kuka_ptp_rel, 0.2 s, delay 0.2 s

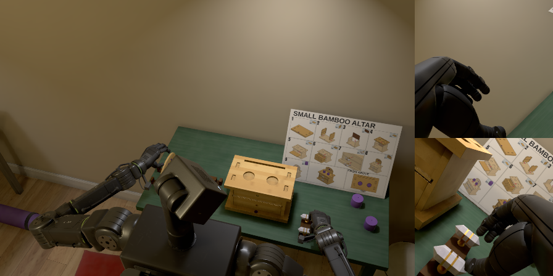R joints -28 62 7 125 36 -32 33, 437 -312 87, 30 18 -94, 94 13 32, 30, tips 12 18 105, 18 61 106, 3 61 105, -10 61 102, -23 63 92. L joints -10 65 -4 126 10 -18 53, 510 271 204, 66 -24 -71, -67 24 -70, 43, tips 12 -11 104, 18 -67 105, 3 -67 105, -10 -67 102, -24 -69 92. Torso joints 716. Base. Camera -415 -268 1342, 66 25 -70, 30 -95 -6

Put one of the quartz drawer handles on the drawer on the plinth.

R: PTP_REL {A1 6.78, A2 -1.91, A3 -5.20, A4 0.28, A5 -1.14, A6 -8.82, A7 1.19}
L: PTP_REL {A1 -0.09, A2 -0.01, A3 0.09, A4 0.06, A5 -0.03, A6 -0.01, A7 0.01}
L: GRIP(43.2)
